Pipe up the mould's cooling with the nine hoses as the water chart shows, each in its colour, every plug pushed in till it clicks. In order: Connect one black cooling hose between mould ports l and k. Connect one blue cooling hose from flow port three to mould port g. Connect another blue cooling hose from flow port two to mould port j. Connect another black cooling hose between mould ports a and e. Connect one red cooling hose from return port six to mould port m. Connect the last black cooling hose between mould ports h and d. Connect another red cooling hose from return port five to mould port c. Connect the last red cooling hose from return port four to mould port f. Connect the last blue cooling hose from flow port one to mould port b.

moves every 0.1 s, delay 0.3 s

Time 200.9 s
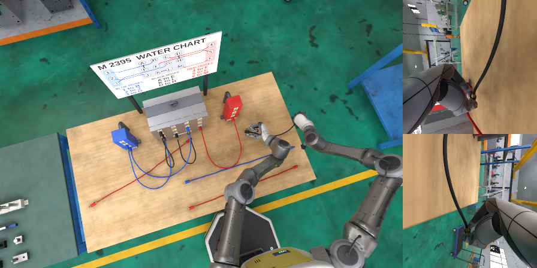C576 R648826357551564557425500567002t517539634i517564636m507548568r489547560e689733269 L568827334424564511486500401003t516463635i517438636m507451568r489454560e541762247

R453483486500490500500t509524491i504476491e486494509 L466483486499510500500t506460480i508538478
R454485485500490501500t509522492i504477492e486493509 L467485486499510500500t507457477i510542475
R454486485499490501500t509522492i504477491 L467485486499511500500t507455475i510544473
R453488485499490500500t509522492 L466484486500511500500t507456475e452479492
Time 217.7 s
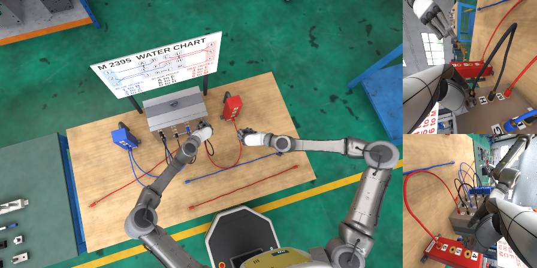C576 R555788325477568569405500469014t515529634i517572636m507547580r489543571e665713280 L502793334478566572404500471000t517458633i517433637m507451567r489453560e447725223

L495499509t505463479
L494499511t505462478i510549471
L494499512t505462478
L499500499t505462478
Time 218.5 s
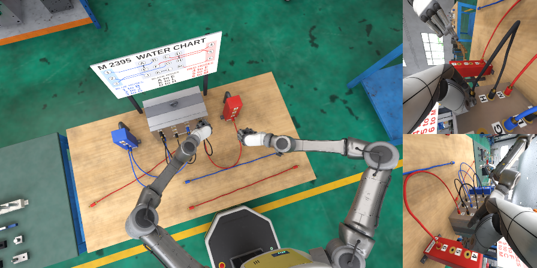C576 R555788325477568569405500469014t515529634i517572636m507547580r489543571e665714280 L501793335479566572404500472000t517457633i517433636m507451567r489453560e448726223

Lt505462478
L499498502499499500500t505462478
L497497504496500499500t505462478
L497496506494500499500t505462478
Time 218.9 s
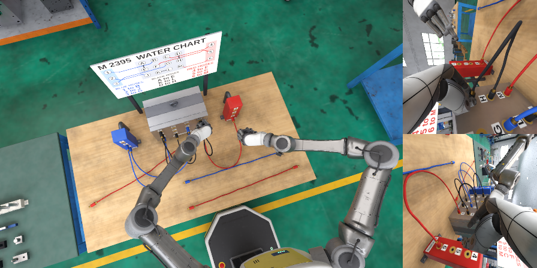C576 R555788325477568569405500469014t515529634i517572636m507547580r489543571e665713280 L501793335479566572404500472000t517457633i517433636m507451567r489453560e448726223

L496495509493500498500t505462478
L495495509495501499500t505462478
L494496508500504500500t505462478
L494498506505507501500t505462478
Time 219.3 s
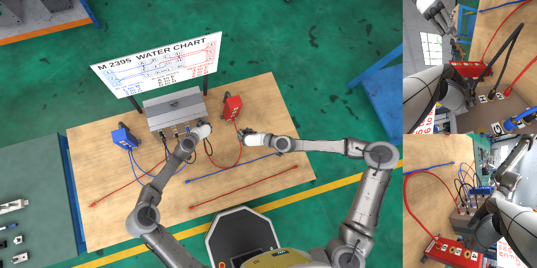C576 R555788324477568570405500469014t515529634i517572636m507547580r489543571e665713280 L501793336481572567404500473000t517457633i517433636m507451567r489453560e450722225

L494500504508506502500t505462478
L495502503510503502500t505462478
L497502503511499502500t505463479i510550471
L498502503510495502500t505463479
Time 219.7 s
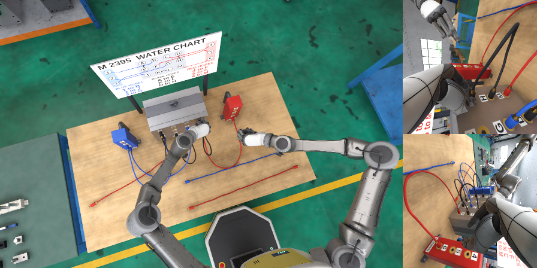C576 R555788324477568569405500469014t515529634i517572636m507547580r489543571e665714280 L500793337487571569402500481000t518457632i517432637m507451567r489453560e451722225

L500502504508492502500t505464479
L501502505506490501500t505463479
L502501506502489500500t505463479
L502500507498490499500t505462478
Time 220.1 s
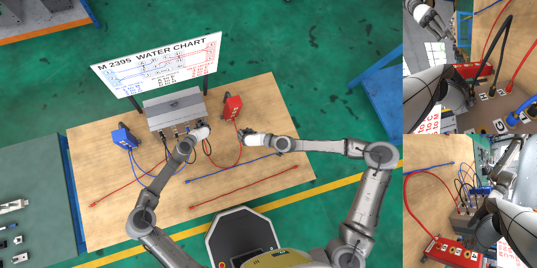C576 R555788324477568569405500469014t515529634i517572636m507547580r489543571e665714280 L500793336483561578402500479000t518456632i517432637m507451567r489453560e446732221

L502498507495491498500t505462478
L500497507492494498500t505461478
L499496507491497497500t505461477
L498495507492501497500t505460477
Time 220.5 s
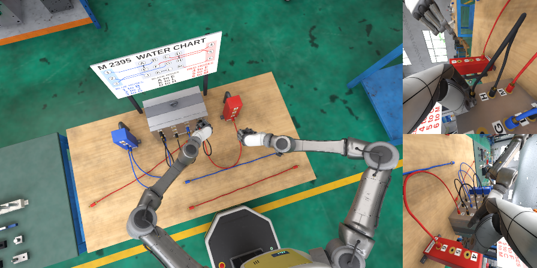C576 R555788324477568569405500469014t515529634i517572636m507547580r489543571e665714280 L500793337473561574406500466000t517458633i517434636m507451567r489453560e446732222

L496494506493504497500t505460477
L496496505497506499500t505460477
L497498504505505502500t505460477
L497500503508503502500t505461477
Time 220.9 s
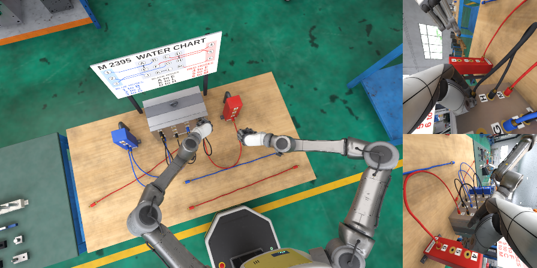C576 R555788324477568569405500469014t515529634i517572636m507547580r489543571e665714280 L501793337476572565406500466000t517459633i517434636m507451567r489453560e451721226

L497500502506501501500t505461478
L498499502504499501500t505461478
Lt505462478
Lt505461478
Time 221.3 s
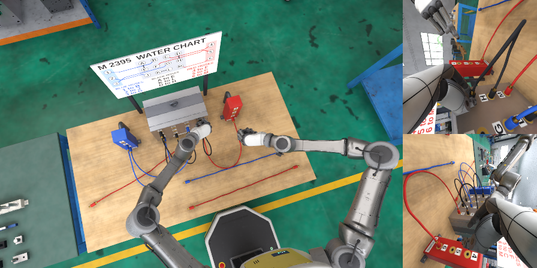C576 R555788324477568569405500469014t515529634i517572636m507547580r489543571e665714280 L500793337480568570404500473000t517458633i517433636m507451567r489453560e449724225

Lt505461478
Lt505461478
R500499498500501500500 L499498502t502477490i504530488
R499499496500502500500 L500499501500500500500t500498499i500503499
R497499493500503500500 Lt500501500i499499500
R496499491501505500500 Li499499500
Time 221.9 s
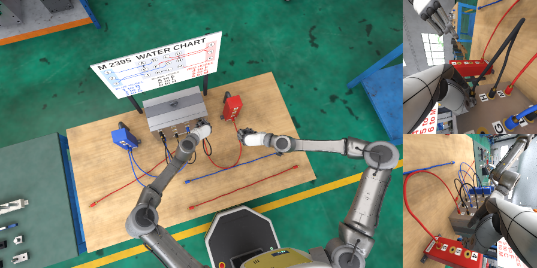C576 R555788325477568569405500469014t515529634i517572636m507547580r489543571e665714280 L500793337479567572404500472000t517458633i517433636m507451567r489453560e448726224

R496499489501506500500 L500499500i499499500
R496498488501506500500 L501498499t500500499
R496498488501505500500 L502493496t500503499i499496499
R496498489500505500500 L504484489t499509500i499494498m500501505r500502505
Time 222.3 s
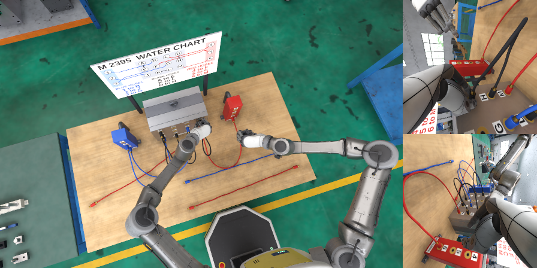C576 R554788322481568571404500473014t515529634i517572636m507547580r489543571e663712280 L500793337479567571404500472003t517461633i518431637m507451567r489453560e448726224

R496498489500506500500 L506475479t498510501i499496499m500501504
R497498488501506500500 L508470467t499506502i499500500m500501509r500501506
R497498488501506500500 L504474460500497501500m499501508r500501505
R496499489501506500500 L494481457500491501500i500502500m500501505r500501505
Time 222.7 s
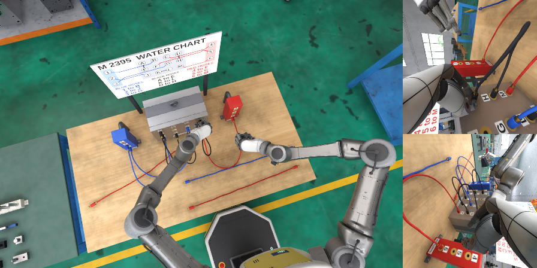C576 R552788318486568572402500482014t515529634i517572636m507547580r489543571e659709281 L501790335479567572404500472009t516464632i517428635m507451569r489454561e447723222

R495499489501506500500 L483491459500487500500m500500502r500502504
R496499489501506500500 L476499465500484500500m500500502r500501502
R496499489501505500500e483494502 L472503469500482500500
R496498490500505500500e483494502 L471504471500482500500
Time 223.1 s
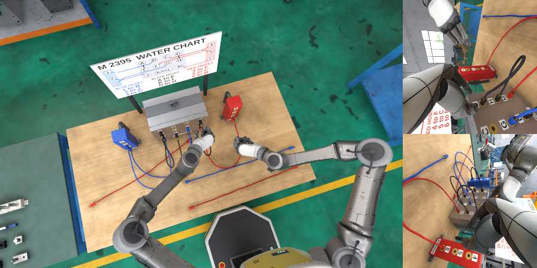C576 R551787313493567574400500491014t515529634i517572636m507547580r489543571e655707282 L501779319474566571406499466014t515470634i516427636m507453578r489456569e442711212

R497498490500506500500 L471504471500482500500
R497498489501506500500 L471504471500482501500
R497499489501506499500 L471505471500482501500
R497499490501506499500 L471505471500482501500e495500486
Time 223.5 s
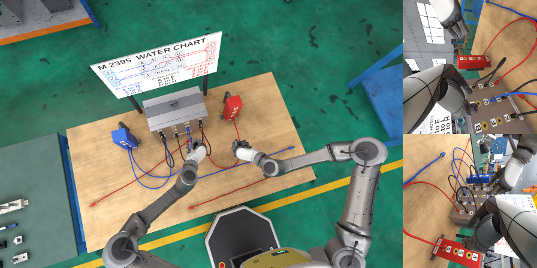C576 R549787309499566575400500499014t515529634i517572636m507547580r489543571e648705283 L489780305458566562417500444014t515470634i516428635m507453580r489457571e435710200

R496499489501506500500 L471505472500482501500e496500488
R497498489501506500500 L471504472500481501500e495501488
R497498489500505500500 L471504472500481501500e495501488
R497499489500505500500 L471504472500482501500e496502488
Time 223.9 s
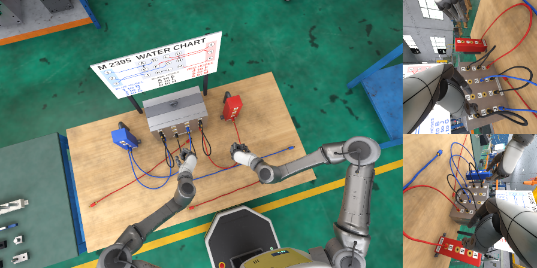C576 R548787305506566575400500508014t515529634i517572636m507547580r489543571e642704284 L475782292443565549435501424014t515470634i516428635m507453580r489457571e431710192

R497499490501506500500 L471504472499482501500e496502489
R496498490501506500500 L470504472499481501500e497502491
R497498490501506500500 L471504473500482501500e497502490
R498499490501505499500 L474504475500484501500e498502491
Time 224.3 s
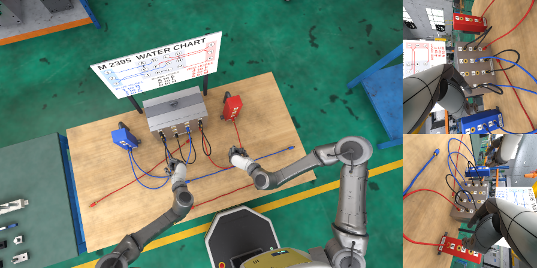C576 R546787301513565575401500517014t515529634i517572636m507547580r489543571e635704284 L462783279431565533458501409014t515470634i516428635m507453580r489457571e429711184

R499499492501504499500 L479503479499487501500
R500499495500503500500 L486502486499490501500
R500499497 L492501492500494501500
L498500496
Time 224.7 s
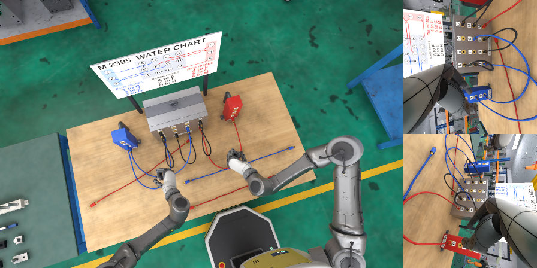C576 R545786296519564574403500525014t515529634i517572636m507547580r489543571e627704284 L448785267425565514482501402014t515470634i516428635m507453580r489457571e427711178

hold
hold
hold
B500502500
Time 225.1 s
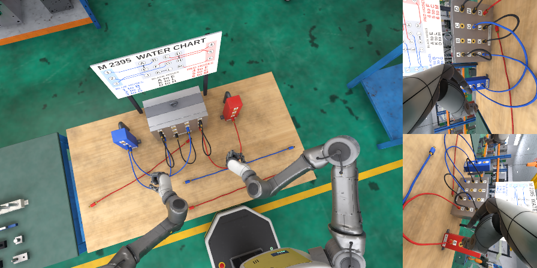C576 R544786295521565573404500528014t515529634i517572636m507547580r489543571e625704284 L444786263424564507491501400014t515470634i516428635m507453580r489457571e427712176

B500508500
B500517500
B500526500
B499535501
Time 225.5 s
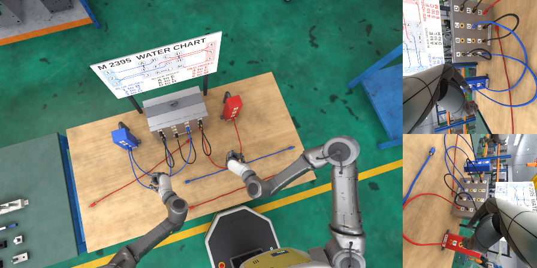C576 R544786295521565573404500528014t515529634i517572636m507547580r489543571e624704284 L444786262423564507492500400014t515470634i516428635m507453580r489457571e426712176

B499543501
B500549500
B500555500
B500559501
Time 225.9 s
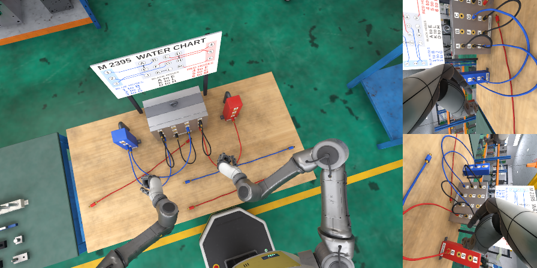C576 R532786291521565573404500527014t515529634i517572636m507547580r489543571e614704281 L431786258423564506492500400014t515470634i516428635m507453580r489457571e416712173

B500561501
B500562500
B500562500
B500560501
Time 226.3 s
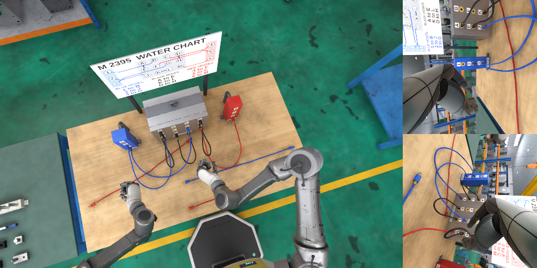C576 R507786284521565573404500527014t515529634i517572636m507547580r489543571e591704274 L407786251423564506492500400014t515470634i516428635m507453580r489457571e393712166

B500557501
B500552500
B500546500
B500539501
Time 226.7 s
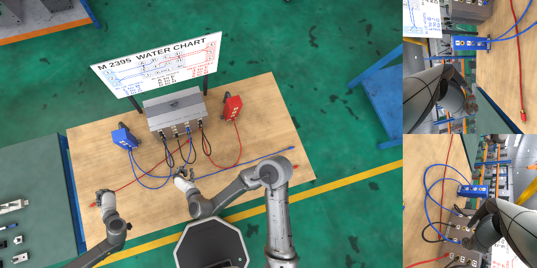C576 R481786275521564574404500527014t515529634i517572636m507547580r489543571e565704266 L381786242424564506492500400014t515470634i516428635m507453580r489457571e367712157

B500531501
B500522500
B500513500
hold
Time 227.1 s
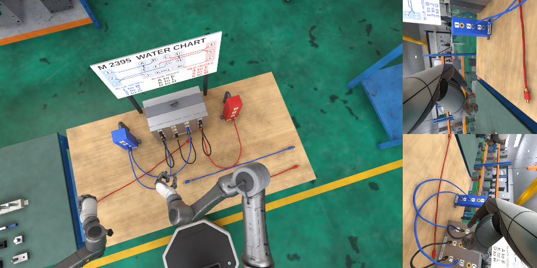C576 R462786270521564574404500527014t515529634i517572636m507547580r489543571e545704260 L362786236424564506492500400014t515470634i516428635m507453580r489457571e348712151

hold
hold
hold
hold
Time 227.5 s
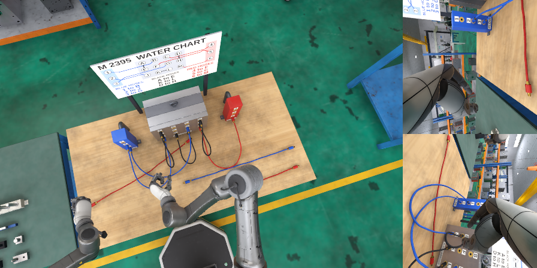C576 R458786268521564574404500527014t515529634i517572636m507547580r489543571e539704258 L358786235424564506492500400014t515470634i516428635m507453580r489457571e341712149

hold
hold
hold
R501504499500502500500 L502508500500496500500
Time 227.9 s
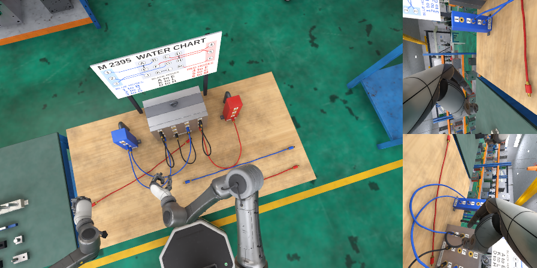C576 R458786268521564574404500527014t515529634i517572636m507547580r489543571e538704258 L358786235424564506492500400014t515470634i516428635m507453580r489457571e341712149

R500510499500504500500 L501518500500491500500
R499516500500505500500 L500527501500488500500
R499519500500506500500 L500533501500485500500
R500519499501507500500 L501535501500484501500e510521541
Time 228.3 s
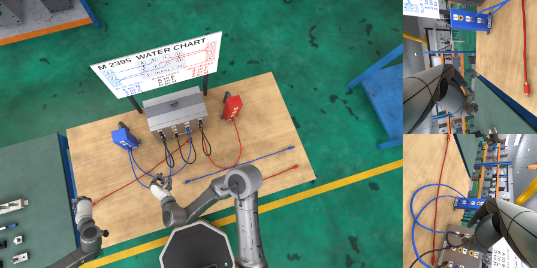C576 R458788268522565573404500529014t515529634i517572636m507547580r489543571e538704258 L358789235423564503497500400014t515470634i516428635m507453580r489457571e341713151

R500519499501507500500 L501534501500484501500
R500519499500507501500e485517501 L501533501500484500500
R500519499500507501500e485517500 L501534500500484500500
R500518498500506500500 L501531501500485500500
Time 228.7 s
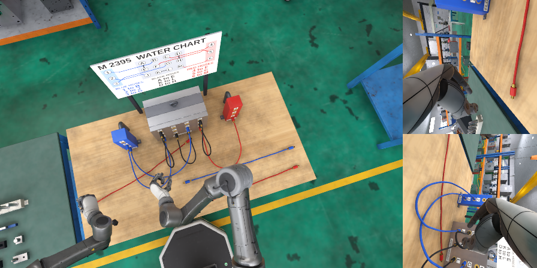C576 R458796268529564571408500538014t515529634i517572636m507547580r489543571e531712259 L357804235425564486519500402014t515470634i516428635m507453580r489457571e344721165

R500516499500506500500 L500527501500487500500
R500511499500504500500 L501519501500491500500
R500506499500502500500 L501512499500495500500
R501502499 L501505499500497500500
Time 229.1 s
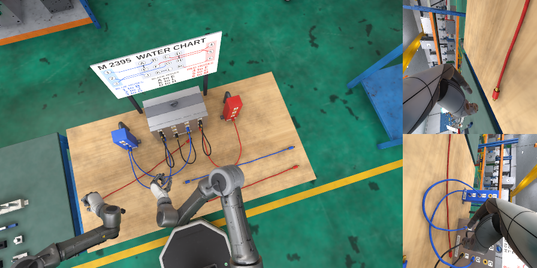C576 R457805268536565567412500547014t515529634i517572636m507547580r489543571e525719260 L357819235431564468542500409014t515470634i516428635m507453580r489457571e349732178

hold
hold
hold
hold
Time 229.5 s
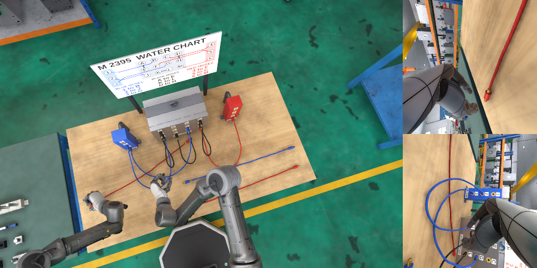C576 R457807268538565566413500550014t515529634i517572636m507547580r489543571e523723260 L357824235433564462549500413014t515470634i516428635m507453580r489457571e351738181

L501498500
R502499500
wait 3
L502507500500497501500
L502515501500495501500e509512513
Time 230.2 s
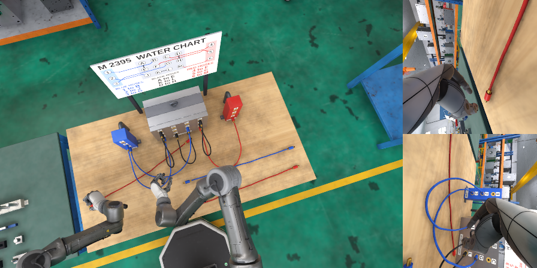C576 R457807268538565566413500550014t515529634i517572636m507547580r489543571e523723260 L357824235433564462549500413014t515470634i516428635m507453580r489457571e351738181

L502520501500496500500
L502521500500497500500t500498500i500502500
L502516499t501495500i500505500
L502510499501500500500t501495500
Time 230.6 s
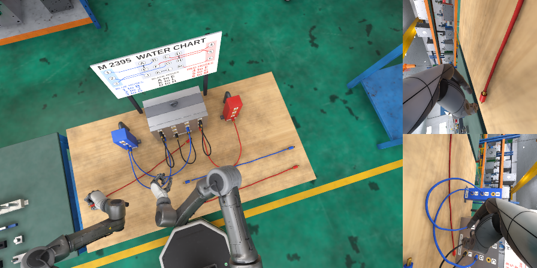C576 R457807268538565566413500550014t515529634i517572636m507547580r489543571e523723260 L357828235435564459553500415014t515470634i516428635m507453580r489457571e353740184

L501504499t501495500i501505500
Lt501495500i501505500
Lt501494500i501505500
Lt501494500i501507500
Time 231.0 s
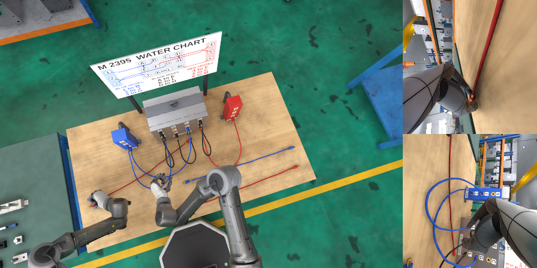C576 R457807268538565566413500550014t515529634i517572636m507547580r489543571e523723260 L358835235436564458555500416007t516466635i516432636m507453580r489457571e355746186

Li501507499
Lt501488496i501511496
L501500499t504471488i505527488m500500497r500499497
L501498499t506456477i508539478r500500497
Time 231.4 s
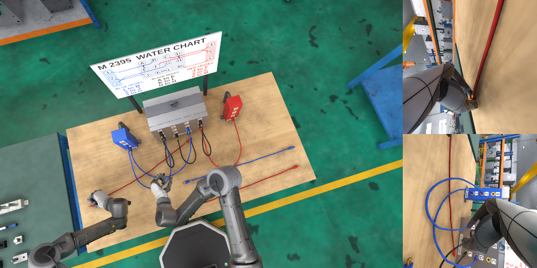C576 R458807268538565566413500550014t515529634i517572636m507547580r489543571e523723260 L358835236436564458555501416004t516464636i517435637m507453580r489457571e355746186

L502494500t507453474i509541475m500500496r500500497
L503491501t506457477i509539477m500500497r500500497
L504489501t504465483i506533483m500500497r500500497
L503490500t503473489i505526489m500500497r500500497
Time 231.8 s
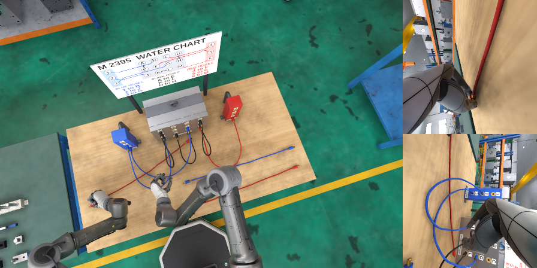C576 R457808268538565566413500550014t515529634i517572636m507547580r489543571e523723260 L358834235436564458555500416001t516462635i517437636m507453577r489456568e355746186

L502494500t502478491i504521491m500500497r500499497
Lt502478491m500500497r500499497
Lt502477491m500500497r500499497
Lt502478492m500500497
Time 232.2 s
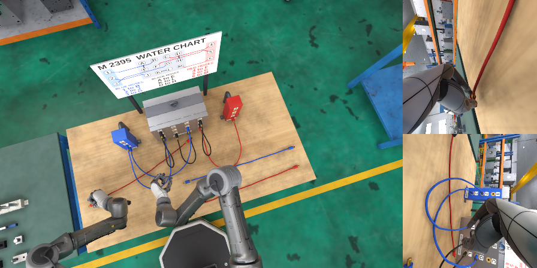C576 R457807268538565566413500550014t515529634i517572636m507547580r489543571e523723260 L359831236436564458555500416001t516462635i517436636m507453573r489456565e354744185

Lt502478492m500499497r500499498
Lt502478492
R500499499501501500500 L500498497t503478492m500499499r500499499
R494496497501502500500 L493495489500501500500t503477492e494493492
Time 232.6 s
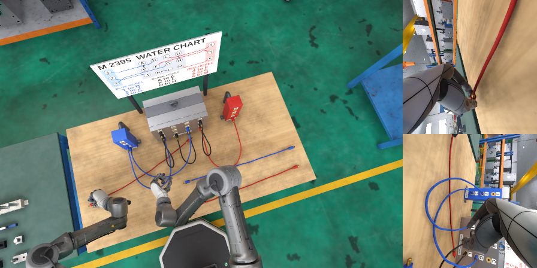C576 R457807268538565566413500550014t515529634i517572636m507547580r489543571e523723260 L359831236436564458555500416001t516462634i520436636m507453569r489455561e354744186

R487492496500503500500 L484492479500502500500t503477492e488488483
R481487494500505500500 L475489470500503500500e481485470
R476486492500506500500e473496491 L470487463500504500500e477483461
R473488492500507500500 L468486460500504500500t504478491e479480455
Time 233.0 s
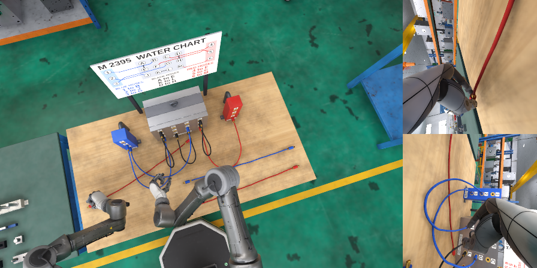C576 R455807268539564566414500552014t515529634i517572636m507547580r489543571e521723259 L356830233435564459554500416002t516462635i520436636m507452568r489454560e353742184

R472492492500507500500 L468486460500504500500e482480453
R473499493500506500500 L470484462500504500500t504475490i501524490e485480451
R473504493501506501500 L471482462500504500500t505471488i503528487e488479448
R474508493501507501500 L472479462499504500500t505476491i497524489e491482442
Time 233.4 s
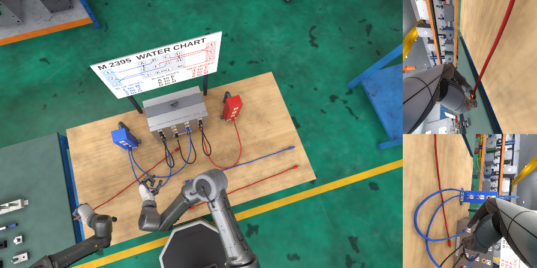C576 R444802265546564561420500560014t515529634i517572636m507547580r489543571e511722256 L343824217433564463548500412002t516462634i520436636m507452568r489454560e344734167

R474510493500506500500 L473475463499504500500t506472488i496529485e495482438
R474510493500505500500 L474471463500505500500t506476491i502524490
R474509492501505501500 L477468465501505501500t506471488i504527488
R474507492501505501500 L480465467500504501500t507467485i506531485
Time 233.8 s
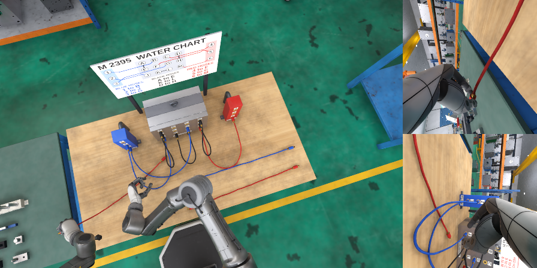C576 R432804262552564556427500568014t515529634i517572636m507547580r489543571e497726250 L329816201431564467542500409002t517462634i518436636m507452568r489454560e338725142

R473506493500505501500 L482461470500504500500t507463482i506536481
R472506493500505501500e475526478 L483459470500504500500t508460479i507539478
R474508493501504501500e477527477 L484460471500505500500t509456475i509542474
R481515495501504501500e481526478 L488465471500505500500t508456475
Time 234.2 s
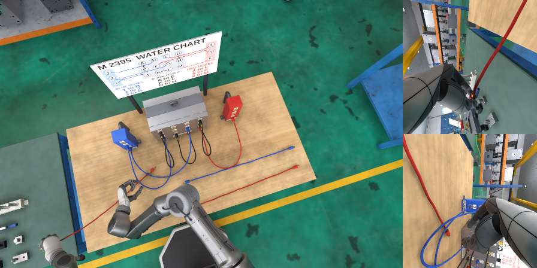C576 R420808259557564551433500574014t515529634i517572636m507547580r489543571e485734242 L319802186428564473536500407001t517461634i518436636m507452568r489454560e341715115

R487521497500503501500 L493475474500505500500t508457476
R494524498500502500500e491528484 L504499490t508458476
R499523500501501500500e496529488 L513521506500501500500
R501519502501501501500e499521492 L512525511t508461479i509541477
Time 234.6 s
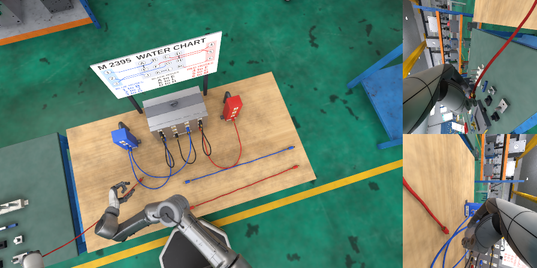C576 R409814256561564546440500580014t515529634i517572636m507547580r489543571e475744232 L312786174427564478529500404000t517460634i517435636m507452568r489454560e352705089

R502511501e499511495 L508517507t507460479i509542476
R502504498 L506507502t508459477i510544474
Lt507464482i508538479m500499499r500499500
L502498498t506472488i506531486m500499498r500499499
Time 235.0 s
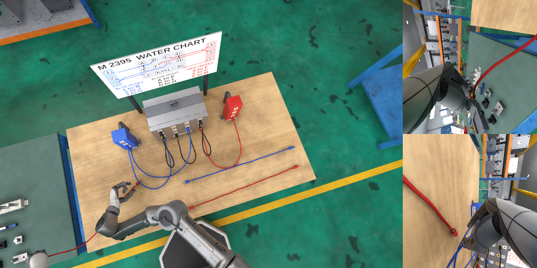C576 R408823256563564545442500581014t515529634i517572636m507547580r489543571e473755227 L316793176426564480526500404000t517460634i517435636m507452568r489454560e351706091

Lt505480492i504524490
Lt505480493i504523491
R501499500 Lt505479492m500500501
hold
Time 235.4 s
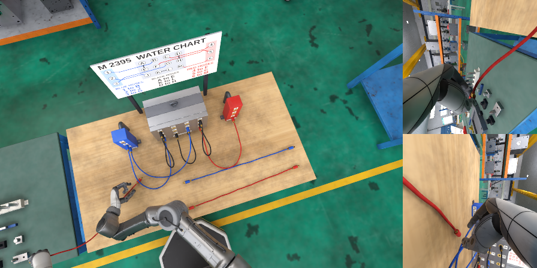C576 R408824256562564545442500581014t515529634i517572636m507547580r489543571e473756227 L317794176426564480527500404002t517461634i517435636m507451566r489453559e350707093

hold
hold
hold
hold
Li504522491m500501501r500501501
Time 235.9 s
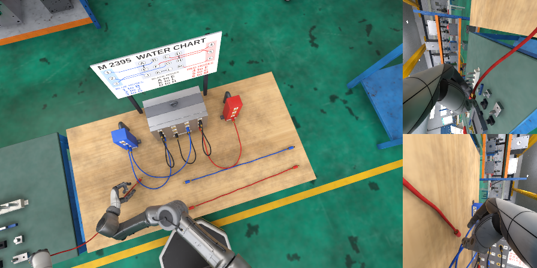C576 R408824256562564545442500581014t515529634i517572636m507547580r489543571e473756227 L317795176426564479527500404002t517461634i517436636m507451567r489453559e350707093

hold
L498498497
L490496489
L482495481e511497480
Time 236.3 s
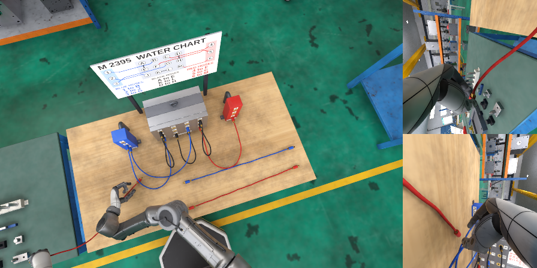C576 R408824256562564545442500581014t515529634i517572636m507547580r489543571e473756227 L317795176426564479527500404002t517461634i517436636m507451567r489453560e350707093

L476494475
L475494475i504523491
L481495481t505474490i505528488
L489497489t505477491i505524490m500499500r500499500
